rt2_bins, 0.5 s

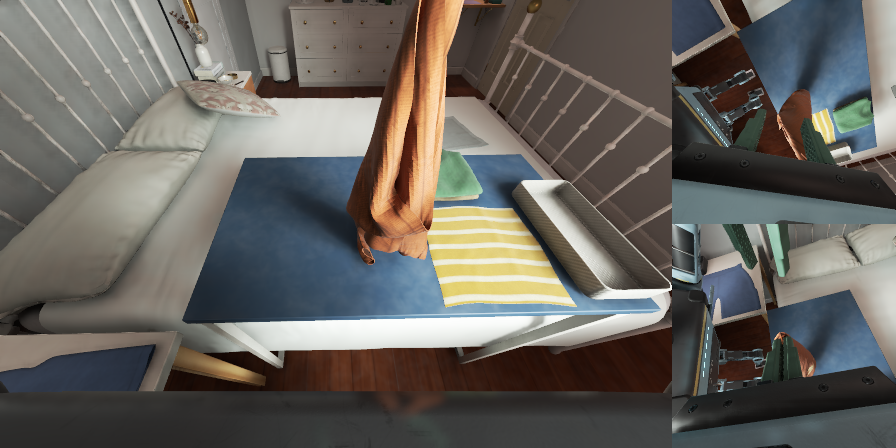R 455 -94 1230, -1 72 -69, 100 0 -1, 3. L 451 39 1251, -1 0 -100, 82 -58 -1, 50. Base. Head 0 52. Camera 212 0 1231, 62 0 -78, 0 -100 0

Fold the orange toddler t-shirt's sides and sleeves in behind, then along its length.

0 128 128 128 128 128 128 247 128 137 134 128 126 115 141 128 128 128 128 128
